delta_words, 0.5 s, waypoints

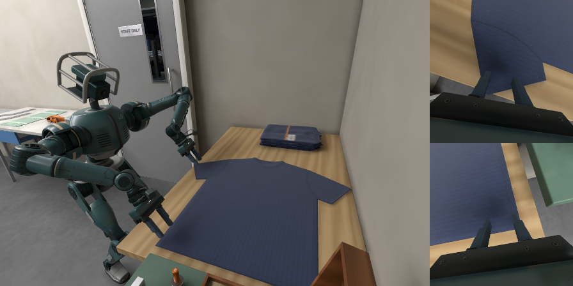R -204 557 570, 53 82 -21, -39 1 -92, 45. L -126 561 1047, 55 83 -13, -24 1 -97, 46. Base. Camera 1402, -2 40 91, 100 6 0

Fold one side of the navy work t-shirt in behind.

R left 2 down 25 L left 1 down 25
